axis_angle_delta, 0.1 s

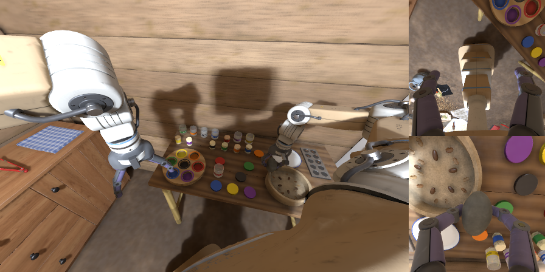R 255 -548 106, 0 0 -100, 68 74 0, 36, tips 0 -26 145, 0 26 145. L 347 -16 321, 0 0 -100, 0 -100 0, 126, tips 0 75 146, 0 -74 147. Base. Head -32 42. Camera 86 -48 676, 63 -39 -67, -53 -85 0

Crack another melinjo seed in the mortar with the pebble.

right position: 3.0 -3.3 -1.1; rotation: 0.03 0.03 1.00 2.5; gripper: 2.1; thumb: 0.0 3.2 -1.4; index: 0.0 -4.7 -2.6
left position: 0.0 0.0 0.0; rotation: 0.45 0.89 0.00 0.1
base: 0.0 0.0 0.0
